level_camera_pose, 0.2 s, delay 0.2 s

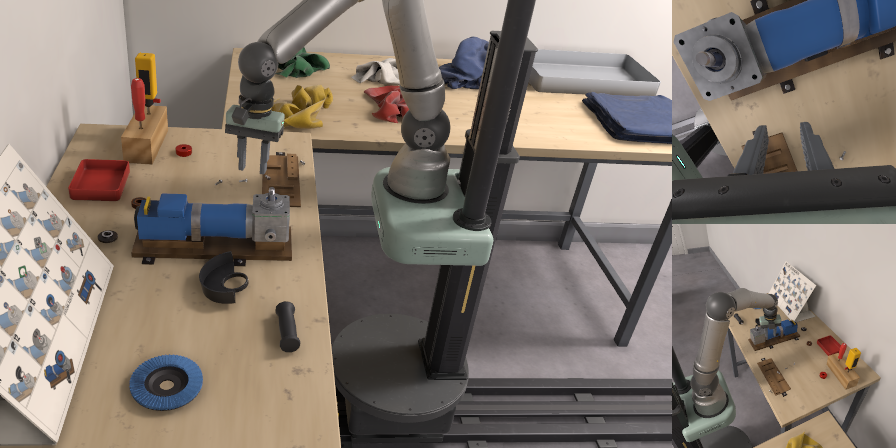R -118 711 1273, -3 100 -4, -98 -2 18, 35. Camera 847, 5 55 83, 100 -8 0
R471678568497600496402498518035

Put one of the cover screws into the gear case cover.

R461687586494600493411498545022
